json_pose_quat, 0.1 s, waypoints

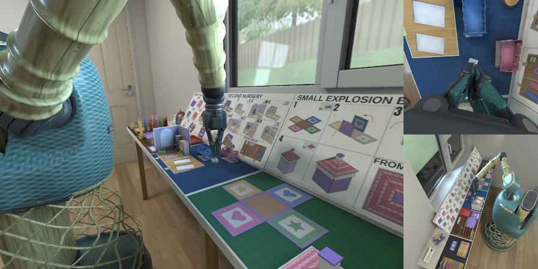R 589 -133 71, 0 1 -100, 100 -5 0, 2. Camera 414 -787 304, 18 95 -24, 98 -20 -5
{"arm": {"position": [0.589, -0.133, 0.071], "rotation": [0.003, -0.725, -0.689, -0.003], "gripper": 0.002}}

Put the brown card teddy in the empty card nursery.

{"arm": {"position": [0.587, -0.132, 0.079], "rotation": [0.000, -0.725, -0.689, -0.003], "gripper": 0.000}}
